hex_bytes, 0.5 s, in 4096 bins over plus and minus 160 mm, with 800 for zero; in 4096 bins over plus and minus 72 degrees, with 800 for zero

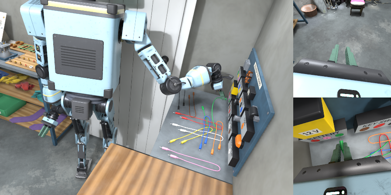R 565 692 1058, 52 83 -18, -33 0 -95, 10. L -606 1094 994, -33 55 -77, -84 20 50, 22. Base. Camera 1598, 6 58 82, 99 -11 0

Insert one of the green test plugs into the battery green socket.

8177ED82C800800800FFF800800800800800800CCE800800800
